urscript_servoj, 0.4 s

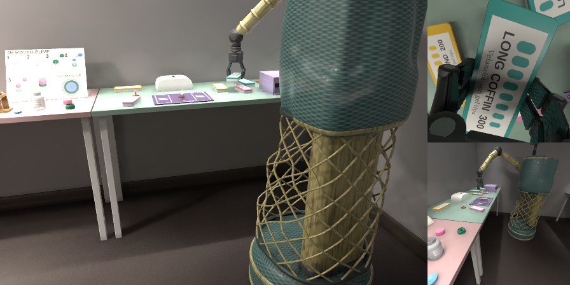R joints 122 6 29 88 -41 -47 84, 815 -36 885, 0 -1 -100, -67 -74 0, 74. Torso joints 630. Base. Camera -977 944 1233, 85 -39 -36, -42 -91 -1
servoj([2.1355, 0.1102, 0.5120, 1.5396, -0.7100, -0.8120, 1.4733])
rq_move(87)
set_torso([0.630])
set_base([0.000, 0.000, 0.0000])

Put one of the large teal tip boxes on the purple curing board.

servoj([2.1286, 0.0103, 0.5944, 1.5489, -0.7255, -0.8163, 1.4272])
rq_move(96)
set_base([0.000, 0.000, 0.0003])
